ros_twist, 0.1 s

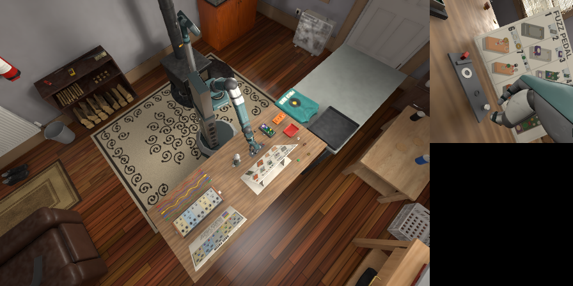R 56 -610 56, -33 -16 -93, 44 -90 0, 10, tips 15 29 125, 15 64 125, 6 44 74. Base. Camera -414 -1037 1551, 14 40 -90, 87 -48 -7

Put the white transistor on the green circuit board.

twist: {linear: {x: 0.020, y: -0.009, z: -0.059}, angular: {x: -0.31, y: 0.02, z: 0.01}}
gripper: {position: 0.010}
thumb: {thumb_x: 0.000, thumb_y: 0.000, thumb_z: 0.000}
index: {index_x: 0.000, index_y: 0.000, index_z: 0.000}
middle: {middle_x: 0.000, middle_y: 0.000, middle_z: 0.000}
cmd_vel: {linear: {x: 0.000, y: 0.000}, angular: {z: 0.00}}
